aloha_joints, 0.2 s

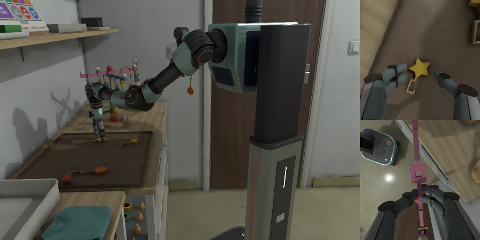R joints 69 -21 46 -8 -115 -6, 651 -36 1099, 1 1 -100, 92 38 1, 2, tips 0 -10 145, 12 9 146, -12 9 146. L joints 36 31 54 25 -93 -19, 562 510 861, 1 -1 -100, -100 3 -1, 51, tips 0 34 145, 12 -34 147, -12 -34 147. Torso joints 756. Base. Camera -784 830 1390, 81 -48 -33, -51 -86 -2
[0.633, 0.539, 0.946, 0.437, -1.631, -0.331, 0.41, 0.000, 0.034, 0.145, 0.012, -0.034, 0.147, -0.012, -0.034, 0.147, 1.205, -0.361, 0.796, -0.136, -2.007, -0.112, 0.01, 0.000, -0.010, 0.145, 0.012, 0.009, 0.146, -0.012, 0.009, 0.146, 0.756, 0.000, 0.000, 0.000]

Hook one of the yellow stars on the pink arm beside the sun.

[0.642, 0.526, 0.891, 0.426, -1.585, -0.345, 0.41, 0.000, 0.035, 0.145, 0.012, -0.034, 0.147, -0.012, -0.034, 0.147, 1.205, -0.361, 0.796, -0.136, -2.008, -0.112, 0.00, 0.000, 0.013, 0.133, 0.012, -0.012, 0.135, -0.012, -0.011, 0.136, 0.756, 0.000, 0.000, 0.000]
